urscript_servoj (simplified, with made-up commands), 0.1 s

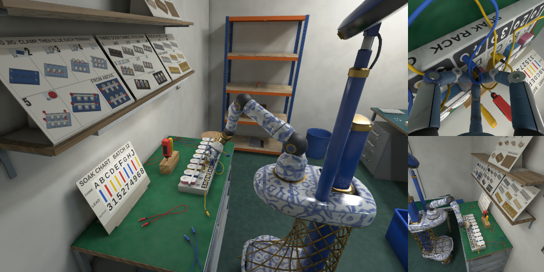R joints 25 58 -23 97 83 66 -149, 541 -189 67, 50 52 -69, 47 51 72, 13, tips 0 -16 132, 12 7 132, -12 7 132. Torso joints 591. Base. Camera 247 990 837, 23 -87 -43, -97 -26 0
servoj([0.4342, 1.0169, -0.3982, 1.7004, 1.4475, 1.1496, -2.6047])
rq_move(231)
set_thumb([0.000, -0.016, 0.132])
set_index([0.012, 0.007, 0.132])
set_middle([-0.012, 0.007, 0.132])
set_torso([0.591])
set_base([0.000, 0.000, 0.0000])

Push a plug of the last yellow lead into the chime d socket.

rq_move(216)
set_thumb([0.000, -0.018, 0.133])
set_index([0.016, 0.010, 0.132])
set_middle([-0.016, 0.009, 0.133])
set_base([0.000, 0.000, 0.0001])
